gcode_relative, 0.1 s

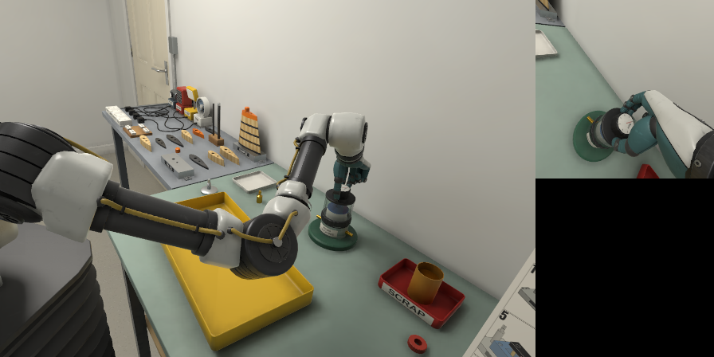R 511 -598 151, -1 -1 -100, 95 -31 -1, 49, tips 15 15 124, 24 79 125, 7 79 126, -10 40 66, -21 40 59. Base. Camera -242 -536 552, 87 16 -47, 22 -97 8

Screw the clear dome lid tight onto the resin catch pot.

G91 G1 X0.4 Y-0.8 Z0.2 A-0.2 B0.2 C9.2 S49.5
